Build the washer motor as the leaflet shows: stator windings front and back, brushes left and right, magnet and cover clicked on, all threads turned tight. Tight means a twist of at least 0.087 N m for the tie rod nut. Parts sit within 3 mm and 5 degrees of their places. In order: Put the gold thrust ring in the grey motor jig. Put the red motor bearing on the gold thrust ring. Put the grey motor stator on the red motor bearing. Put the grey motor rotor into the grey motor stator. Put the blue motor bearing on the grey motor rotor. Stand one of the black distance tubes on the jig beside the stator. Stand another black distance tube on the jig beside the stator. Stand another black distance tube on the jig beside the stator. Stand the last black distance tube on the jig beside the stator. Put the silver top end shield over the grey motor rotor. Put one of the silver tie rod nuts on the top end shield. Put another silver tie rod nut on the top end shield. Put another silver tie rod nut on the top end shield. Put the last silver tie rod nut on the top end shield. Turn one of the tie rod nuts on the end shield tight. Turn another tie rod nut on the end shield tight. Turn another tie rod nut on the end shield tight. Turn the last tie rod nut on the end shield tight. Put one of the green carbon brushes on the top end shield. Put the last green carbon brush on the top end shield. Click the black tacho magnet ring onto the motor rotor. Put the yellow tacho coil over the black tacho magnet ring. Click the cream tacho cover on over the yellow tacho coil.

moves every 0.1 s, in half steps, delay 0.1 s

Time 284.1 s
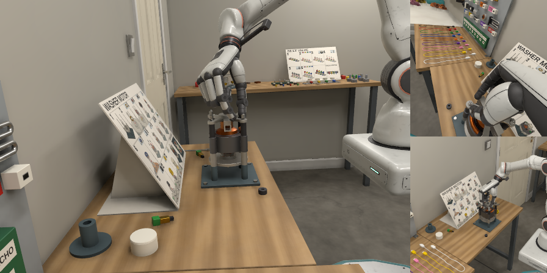C516 R516544458524594475428500431006t521546676i522586678m509562606r486557594l469556584e612443473

R547498487i500501500
R549502524t508507500
R519500549
R483498547t501501500
R458500513t499499500
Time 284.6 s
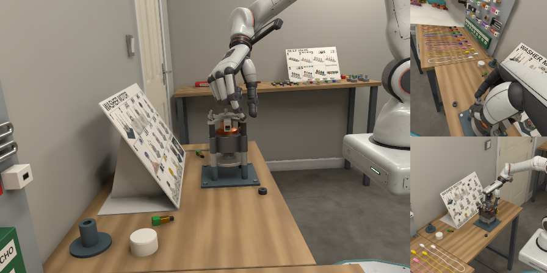C516 R523544461523594474427499431009t522547677i522593679m509562606r486557594l469556584e619441471

R456500475t499499500i500492499
R485498449i500498500
R522498454
R546498489
R548500526t507508499
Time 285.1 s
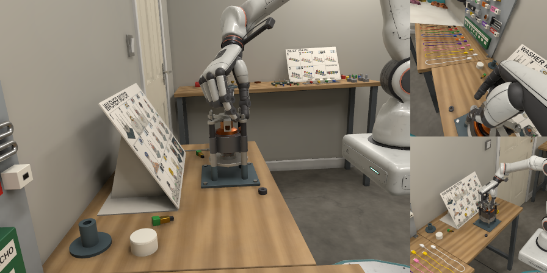C516 R520544455524594475428500431012t517541678i522586678m509562606r486557594l469556584e615442471

R517500547
R483500547t501501500
R458500513
R458500476t499499500i500493498
R487500450
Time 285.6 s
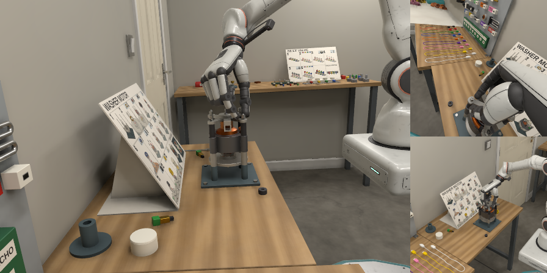C516 R518544461523594474427499431006t522547677i522587678m509562606r486557594l469556584e614442473

R521498455i499500500
R544498488
R547500525t507508499
R518500550t503504499
R483498547t500501500
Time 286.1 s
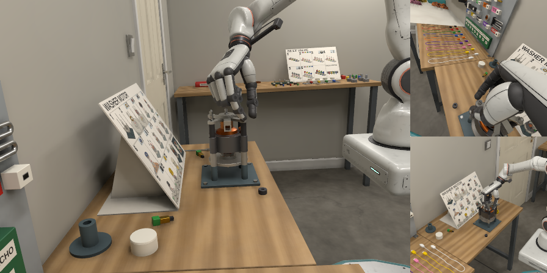C516 R524544459523594475427499431007t522546677i522587678m509562606r486557594l469556584e619441471

R458500513i500496499
R457500473i501493498
R487500450i500498500
R521498455
R546498489
